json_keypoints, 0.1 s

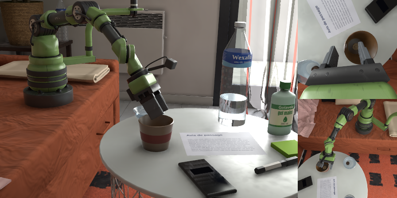R 512 119 539, 50 26 -83, 63 -76 15, 56. Camera 1236 -447 870, -77 56 -31, 59 81 1
{"arm": {"points": [451.3, 88.0, 638.5, 487.7, 147.7, 533.8, 535.6, 89.8, 545.0]}}

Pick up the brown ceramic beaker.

{"arm": {"points": [458.7, 92.1, 614.0, 495.3, 151.8, 509.4, 543.2, 93.8, 520.7]}}
